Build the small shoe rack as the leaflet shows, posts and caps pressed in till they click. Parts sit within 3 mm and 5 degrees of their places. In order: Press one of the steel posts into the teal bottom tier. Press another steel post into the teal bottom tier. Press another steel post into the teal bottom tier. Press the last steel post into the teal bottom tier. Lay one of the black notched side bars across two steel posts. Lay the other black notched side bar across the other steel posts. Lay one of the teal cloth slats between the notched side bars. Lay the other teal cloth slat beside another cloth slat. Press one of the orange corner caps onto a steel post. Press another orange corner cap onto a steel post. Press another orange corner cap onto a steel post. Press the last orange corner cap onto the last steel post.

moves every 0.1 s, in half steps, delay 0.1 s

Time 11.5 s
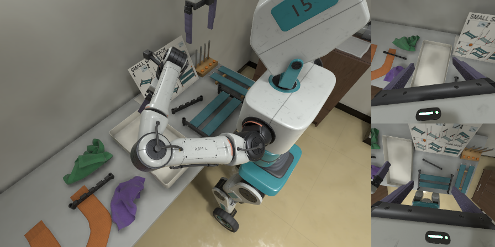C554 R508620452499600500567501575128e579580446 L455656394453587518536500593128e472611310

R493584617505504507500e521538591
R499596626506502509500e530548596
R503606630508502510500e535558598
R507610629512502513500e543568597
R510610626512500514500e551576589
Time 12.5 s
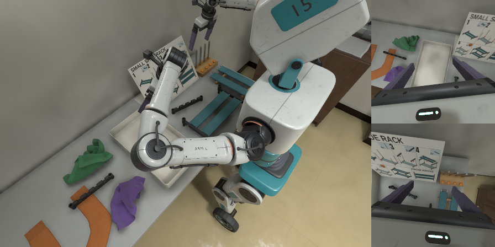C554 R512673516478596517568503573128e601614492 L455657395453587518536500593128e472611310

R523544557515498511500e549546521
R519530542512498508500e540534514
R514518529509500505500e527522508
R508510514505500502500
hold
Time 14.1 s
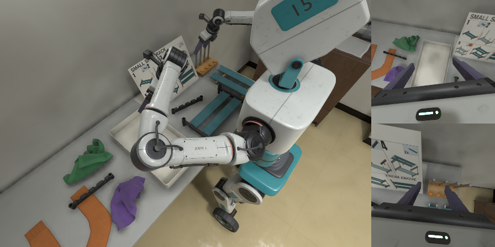C554 R515695534468591528566500575071e609630498 L455657395453587518536500593128e472611310

R500498500500500500480
hold
hold
R500500500
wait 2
R490526508
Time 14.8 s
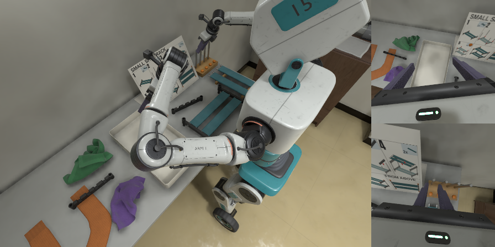C554 R515696535469591528566500575030e609631498 L455657395453587518536500593128e472611310

R481550516
R480560519
R481554518
R484544515501500502500
R487536512501500502470
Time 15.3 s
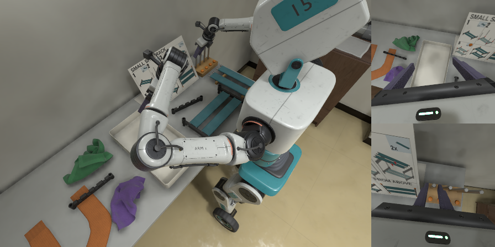C554 R510709539469591528566500575030e603636497 L455657395453587518536500593128e472611310

R491522506
R497510503
hold
R500500500
hold
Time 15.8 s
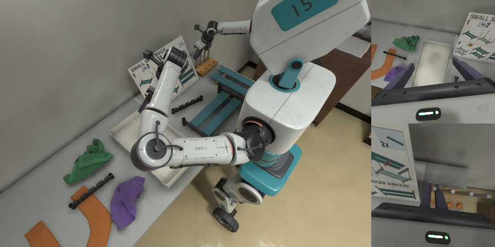C554 R509713540468591528566500575011e600639497 L455657395453587518536500593128e472611310

hold
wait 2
R500472500 L482516483500492500460
R500446500 L464534465499482498460
R500430496 L447548448501474497460
R500428485500498500500 L437558439501470497500
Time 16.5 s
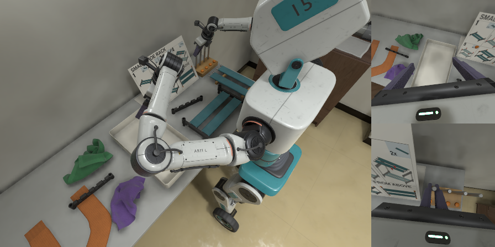C554 R508705540468590528566500575011e601637497 L449661390453587513527500596127e472614308

R502444456500492500500 L433562436501468497460
R500466425500484500500e527474502 L435560436501468497460
R500484405499480498500e529480501 L436560437501468497460
R502494393499478498500e522486502 L436560437499468498471
R503498389499478498500e520488501 L435560436499468498500
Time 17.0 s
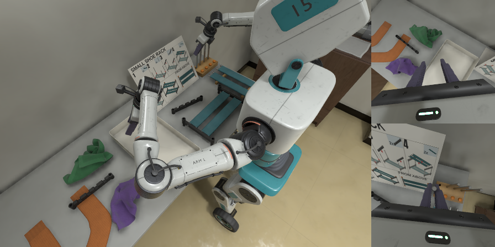C554 R509694522465590524556500583011e607629497 L431679372454589500497498600042e472625298

R501498390498478501500 L435560436501468497500
R499496390497476499500 L436560437501468497500e501518491
R497496391497476499500 L436560437499468498500e499510498
R492496389498478501500 L436560437500468500500
R487496389500476500500 L437560439502468499500
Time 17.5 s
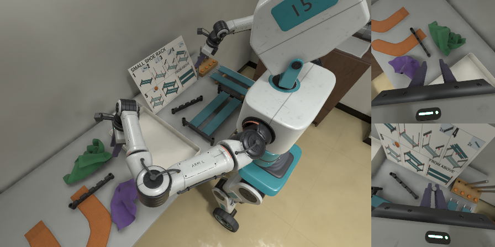C554 R509693491460590516537500593011e609627497 L413696354458590486466499594042e472630295

R482496391499476498500 L439560439501468497500
R476498393497478499500 L439560439501468497500
R473498395498478501500e446488483 L437560439501468497500
R468496394500476500500e442482478 L440558442501470497500
R463494396500476500500 L452546455500476500500
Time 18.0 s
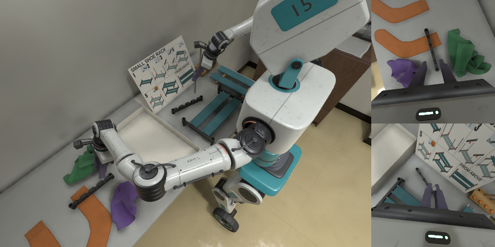C554 R503692461458590507516500599011e598624494 L395713336468591475438500579042e470634300

R459496398498478501500 L466532469500484500500
R459496398498478501500 L483514485500492500500
R461496399500476500500
R463498403500478500500 L501500502501500502500
R464502411499480503500
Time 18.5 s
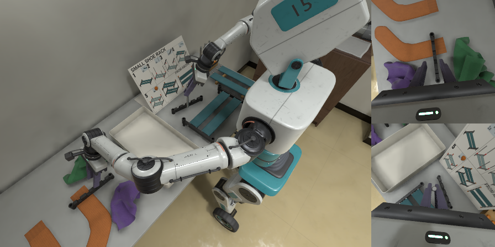C554 R492691433458591498494500600011e578622484 L389719330471591471430500572042e467637306

R475516439499486503500
R487526468498492501500
R496522489
R499512498500500500500
hold
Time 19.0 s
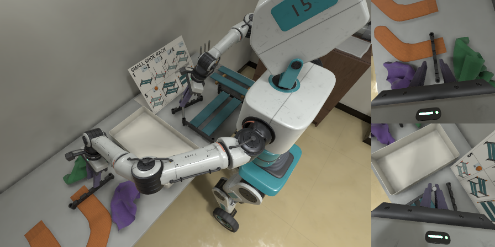C554 R487695421458591493485500599011e569625478 L389719331471591472430500572042e467637306

hold
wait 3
R501512497
R501524497
R502528499e497506499
R502526499
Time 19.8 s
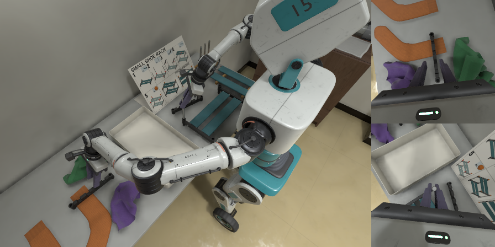C554 R487698421458591494485500599011e568626478 L389719331471591472430500572042e467637306

R500524500
R500524500
R500526500
R500530500
R500532500
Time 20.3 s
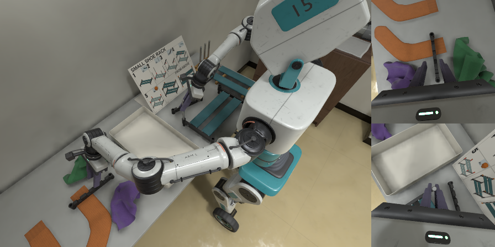C554 R487703421458590494485500599011e567628477 L390718331470591472430500572042e467637306

hold
hold
R501514502
R501500502499500498519
R500496500
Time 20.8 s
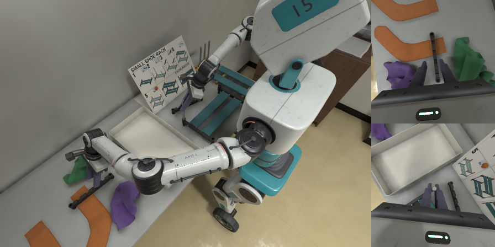C554 R487703421457590493485500599011e568628478 L389719330471591472430500572042e467638306

hold
hold
hold
hold
R503496501
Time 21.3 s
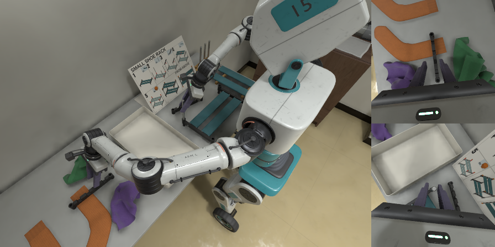C554 R487703421458590493485500599030e568628478 L389719331471591472430500572042e467637306

R514478503
R526458507
R542446518502504499500
R555448534502510499500
R560470558499516498500
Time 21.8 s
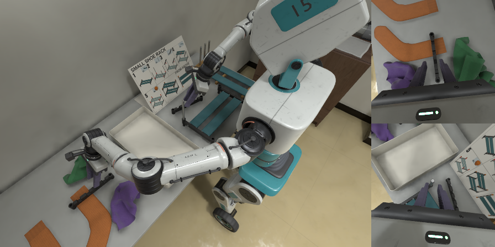C554 R494693424458591495488500599030e572623480 L389719331471591472430500572042e467637306

R561494577499522496500
R557504587499524496500
R548504593499526498500e574500535
R536504600499526498500e569500526
R526506602499526496500
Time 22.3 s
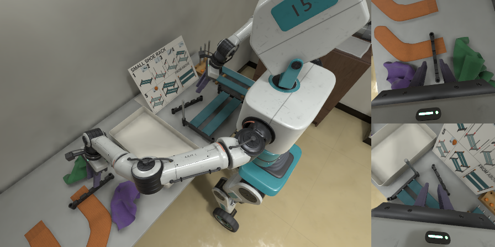C554 R509691446459591503509501600030e592621491 L389719331471591472430500572042e467637306

R520506604499526496500
R516506604500526496500
R514506604501524497500
R510504604501524497500
R510504604501526497500
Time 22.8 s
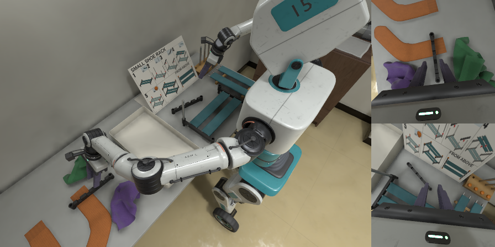C554 R514693475463592512533501594030e607624496 L389719331471591472430500572042e467637306

R510504604499526498500e520500503
R510504606499524498500e516502502
R508502605501524497500
R510504604501526497500
R510504604501526497500
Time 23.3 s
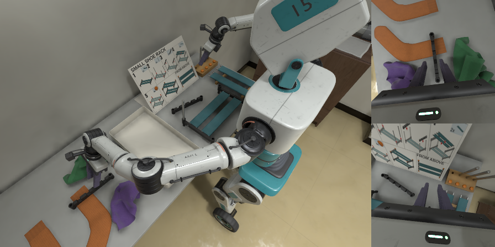C554 R517694505469593519555501584030e612626497 L389719331471591472430500572042e467637306

R511504603501526497500
R509504602500524500500
R509504602500524500500
R509504598501524497500
R507502577502518499500
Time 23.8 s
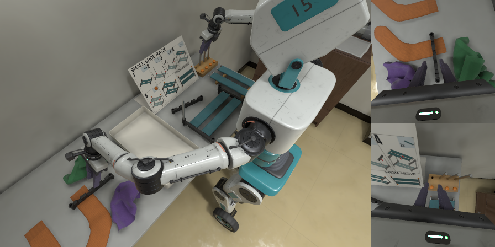C554 R520695533476594524573501568030e609629498 L389719331471591472430500572042e467637306

R504502552502512499500
R502500527502508499500
R499498509
hold
hold
hold
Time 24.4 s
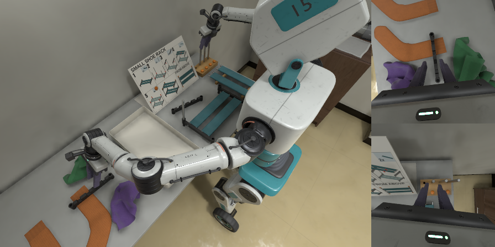C554 R521695543479594527579500562030e604630497 L389719331471591472430500572042e467637306

R493526509
R487552516
R486562519
R485556517
R489546515
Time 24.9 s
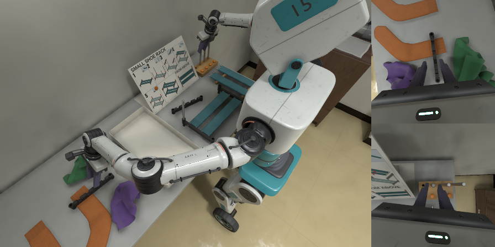C554 R518706547479594527579500562030e601635497 L389719331471591472430500572042e467637306

R489538511501500502470
R494524507
hold
R501500502
hold
hold
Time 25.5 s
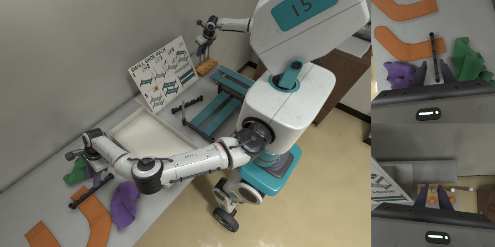C554 R516713549479594527579500562030e597639496 L389719331471591472430500572042e467637306

hold
hold
R500500500
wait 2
R500474500e497478499
R500448500e504470499
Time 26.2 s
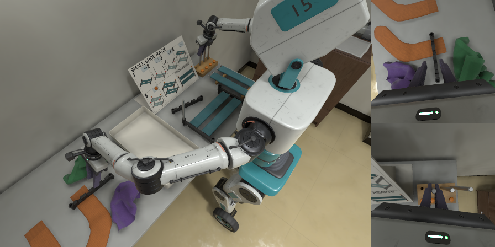C554 R516713549478594527579500562011e597639496 L389719331471591472430500572042e467637306

R500430496500498500500e504470500
R501430487500496500500
R501446459500486500500
R502466430499476498500
R503482410499470498500
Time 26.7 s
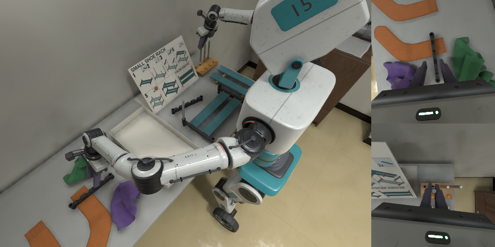C554 R516697545477594526575500566011e601631496 L389719331471591472430500572042e467637306

R503492400500466500500
R503498395498464501500
R503498395497464499500
R503496395497464499500
R505498395497464499500e522490500
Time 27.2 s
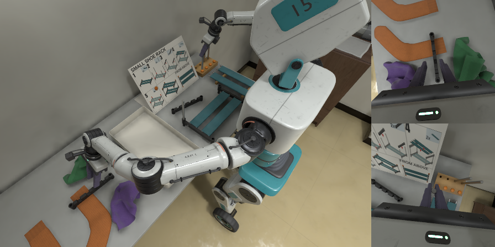C554 R517694518470594518551500586011e612629498 L389719331471591472430500572042e467637306

R505498395497464499500
R505498395500464500500
R503498395500464500500
R504498397497464499500
R505496395497464499500
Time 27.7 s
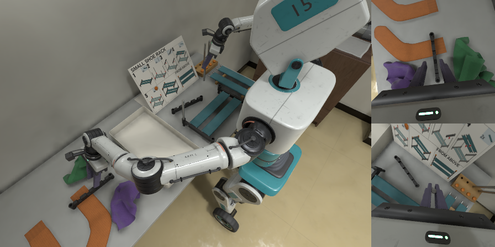C554 R519693488466594507519499598011e616627498 L389719331471591472430500572042e467637306

R505496395500464500500
R506498396500464500500
R506498396497464499500e472488494
R507498396497464499500
R507496396500464500500
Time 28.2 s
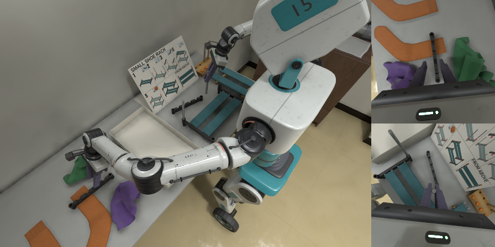C554 R520692459466594495484500599011e610625497 L389719331471591472430500572042e467637306

R506496396500466500500
R505496395498466501500
R507496396498464501500
R507496396498464501500e441488476
R507498396499464498500e434486470
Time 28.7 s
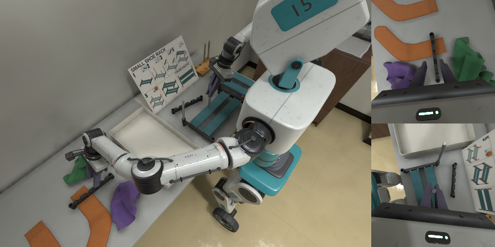C554 R522691430469594484452499588011e596623493 L389719331471591472430500572042e467637306

R507496396499464498500e433490467
R508496397498464501500e433494462
R508496397498466501500e433494458
R507500400498466501500
R507506411500468500500
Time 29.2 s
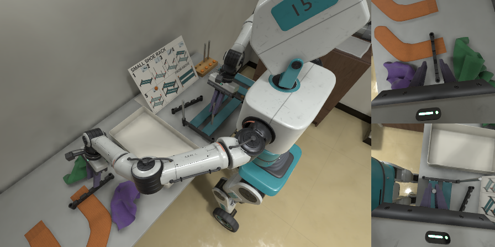C554 R525690401477594474425500566011e577620483 L389719331471591472430500572042e467637306

R506516439500478500500
R503526469498490501500
R500522489
R499510498
R500504500
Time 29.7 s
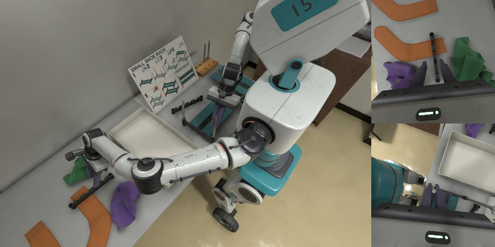C554 R526694386482594470415500552011e567622475 L389719331471591472430500572042e467637306

hold
hold
hold
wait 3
R500512500
R502524499
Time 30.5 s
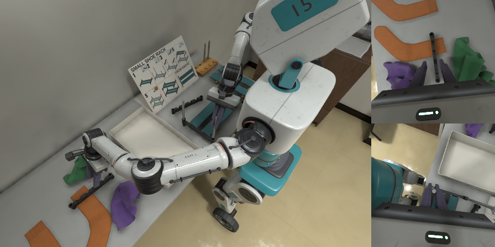C554 R525695386482594471415500553011e567623475 L389719331471591472430500572042e467637306

R502528499
R500526500
R500528500
R500526500
R500524500
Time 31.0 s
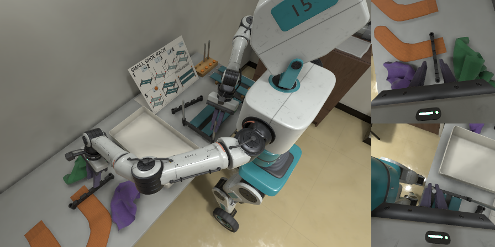C554 R526703386482594470415500552011e565627475 L389719331471591472430500572042e467637306

R500528500
R500530500
hold
hold
hold
R501514502
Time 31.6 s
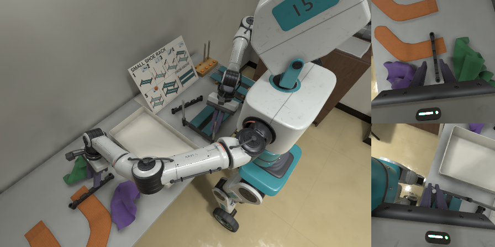C554 R526703386481594470415500553011e565627475 L390719331470591472430500572042e467637306

R501500502502498499519e498492494
R500496500e498488494
L500498500
hold
hold
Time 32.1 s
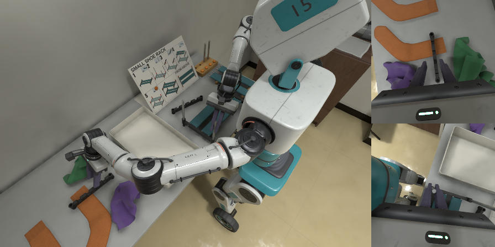C554 R526703386482594470414500552019e565626475 L389719331471591472430500572042e467637306

hold
R501496504
R507476512
R514454524500502500500
R517446547500508500500
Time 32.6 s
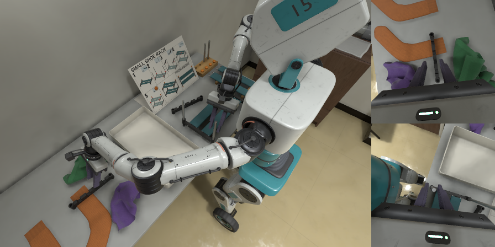C554 R526700387482594471414500552030e567625476 L389719331471591472430500572042e467637306

R514450568500516500500
R506472584500526500500
R498494591500534500500
R496504592501536502500e571500538
R496504592501536502500e571500532
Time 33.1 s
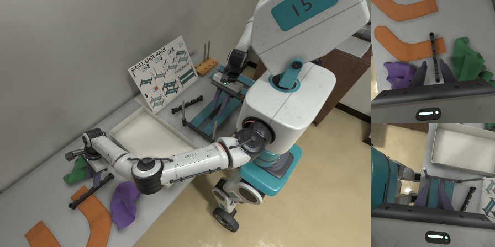C554 R529690407476594474426499567030e584621488 L389719331471591472430500572042e467637306

R497504594501536502500e569504526
R498504596500536500500
R497504594501536502500
R497504594503536501500
R497504594503534501500
